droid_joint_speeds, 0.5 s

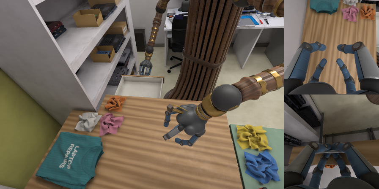R joints -51 -60 23 106 21 -6 -39, 325 -368 703, 65 26 -72, 21 84 50, 9, tips 0 -16 178, 13 -3 177, 0 13 177, -13 -1 178. L joints 67 91 -105 97 -77 45 -70, 759 364 1100, 35 -39 -85, -13 -92 38, 59, tips 0 39 179, 40 0 179, 0 -39 179, -40 0 179. Torso joints 473. Base. Camera 1010 542 1699, -38 -55 -74, -74 66 -11

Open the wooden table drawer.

[0.00, 0.00, 0.00, 0.00, 0.00, 0.00, 0.00, 0.73, 0.000, -0.026, 0.001, 0.026, 0.003, 0.000, 0.004, 0.038, 0.002, -0.027, 0.002, 0.000, 0.00, 0.00, 0.00, 0.00, 0.00, 0.00, 0.00, 0.70, 0.000, 0.000, 0.000, 0.000, 0.000, 0.000, 0.000, 0.000, 0.000, 0.000, 0.000, 0.000, 0.000, 0.000, 0.000, 0.000]
